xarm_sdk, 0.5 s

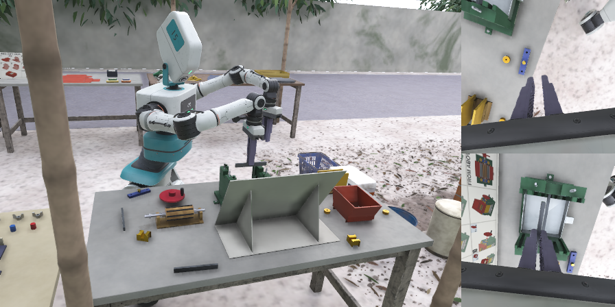R 502 -221 195, 0 0 -100, -50 86 0, 7. L 527 48 212, 0 0 -100, -85 52 0, 16. Base. Camera 689 -1500 748, -19 91 -37, 97 23 5
right.set_servo_cartesian([501.8, -221.3, 194.9, -179.9, -0.2, -149.9])
right.set_gripper_position(46)
left.set_servo_cartesian([527.4, 48.3, 212.0, 180.0, 0.1, -121.5])
left.set_gripper_position(105)
base.move(0.0, 0.0, 0.0)

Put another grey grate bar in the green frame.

right.set_servo_cartesian([490.1, -227.4, 178.8, -180.1, 4.0, -149.8])
right.set_gripper_position(1)
left.set_servo_cartesian([527.3, 48.3, 211.9, 180.0, 0.1, -121.5])
